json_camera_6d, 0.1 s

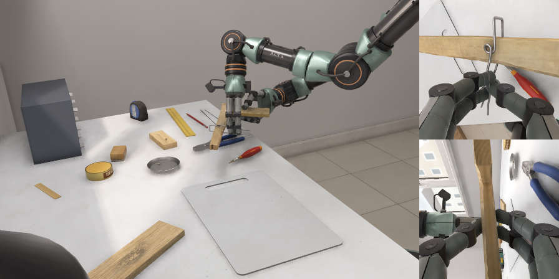R 112 -89 1344, -66 32 -68, 5 92 39, 9, tips 0 -13 145, 12 13 146, -12 13 147. L 70 -28 1194, -1 100 -3, 19 3 98, 0, tips 0 5 145, 12 -1 144, -12 -4 146. Camera 1302, -6 -92 -39
{"right": {"position": [0.112, -0.089, 1.344], "rotation": [-0.746, -0.227, 0.626, 0.047, 0.920, 0.390], "gripper": 0.009, "thumb": [0.000, -0.013, 0.145], "index": [0.012, 0.013, 0.146], "middle": [-0.012, 0.013, 0.147]}, "left": {"position": [0.070, -0.028, 1.194], "rotation": [-0.981, -0.008, 0.194, 0.193, 0.033, 0.981], "gripper": 0.000, "thumb": [0.000, 0.005, 0.145], "index": [0.012, -0.001, 0.144], "middle": [-0.012, -0.004, 0.146]}}

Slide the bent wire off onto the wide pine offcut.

{"right": {"position": [0.112, -0.089, 1.344], "rotation": [-0.746, -0.225, 0.627, 0.048, 0.920, 0.388], "gripper": 0.000, "thumb": [0.000, 0.012, 0.132], "index": [0.012, -0.006, 0.138], "middle": [-0.012, -0.009, 0.137]}, "left": {"position": [0.069, -0.026, 1.188], "rotation": [-0.981, -0.009, 0.194, 0.193, 0.031, 0.981], "gripper": 0.000, "thumb": [0.000, -0.011, 0.136], "index": [0.012, 0.019, 0.130], "middle": [-0.012, 0.006, 0.142]}}
